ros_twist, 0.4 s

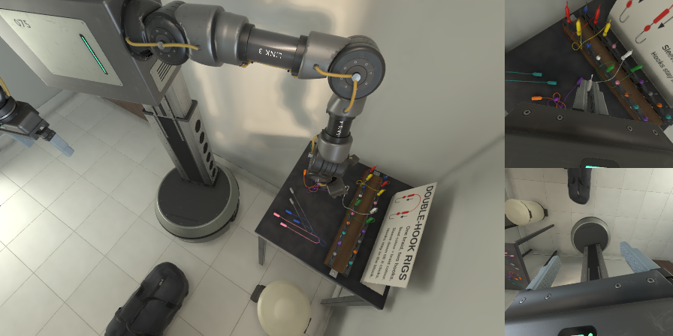R 313 -47 1188, 0 0 -100, 0 -100 0, 110. L 92 750 891, -21 50 -84, 92 39 0, 8. Base. Camera 524 557 1689, -47 -15 -87, -25 97 -3

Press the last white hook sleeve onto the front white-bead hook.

right_twist: {linear: {x: 0.000, y: 0.000, z: 0.000}, angular: {x: 0.00, y: 0.00, z: 0.00}}
right_gripper: {position: 0.110}
left_twist: {linear: {x: -0.029, y: 0.043, z: -0.002}, angular: {x: 0.49, y: 0.12, z: -0.54}}
left_gripper: {position: 0.005}
cmd_vel: {linear: {x: 0.000, y: 0.000}, angular: {z: 0.000}}
